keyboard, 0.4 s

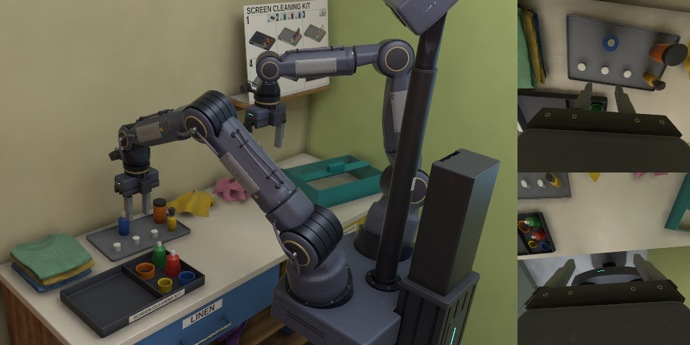R 50 562 1393, 0 100 0, 69 0 72, 110. L -277 748 1327, 0 100 -1, 68 0 73, 42. Base. Camera 854, 3 41 91, 100 -7 0

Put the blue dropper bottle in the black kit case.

L> a36 f10 w39
